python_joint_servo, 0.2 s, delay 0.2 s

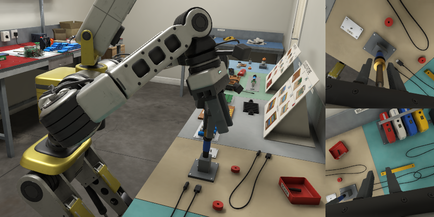R joints 114 56 -76 95 -93 107 49, 481 -321 276, 41 -9 -91, -22 -98 0, 28. L joints 109 1 -93 72 -71 93 89, 442 -60 140, 0 0 -100, 31 -95 0, 35. Torso joints 276. Base. Camera 465 -912 517, -18 92 -35, 98 21 5
right.servo_j([1.992, 0.985, -1.327, 1.654, -1.628, 1.869, 0.854])
right.gripper.move(0.028)
left.servo_j([1.905, 0.015, -1.626, 1.260, -1.237, 1.624, 1.561])
left.gripper.move(0.035)
torso.move(0.276)
base.move(0.000, 0.000, 0.000)

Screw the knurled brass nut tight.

left.servo_j([1.962, 0.010, -1.705, 1.259, -1.161, 1.572, 2.449])
